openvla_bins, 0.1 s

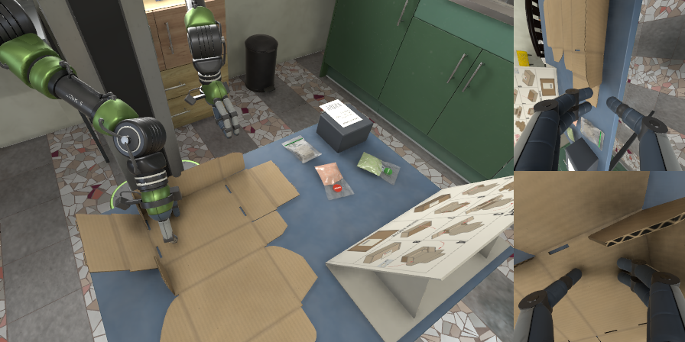R -200 128 694, 3 63 78, -24 -75 62, 50, tips 0 -34 146, 12 33 146, -12 33 147. L -76 -108 813, 35 93 14, -38 0 93, 20, tips 0 19 145, 12 -18 146, -12 -18 146. Base. Camera 640, 3 -64 -77

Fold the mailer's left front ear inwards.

128 128 128 128 128 128 103 128 128 128 128 128 128 128 128 128 128 129 128 128 128 128 41 128 128 128 128 128 128 128 128 128 128 128 128
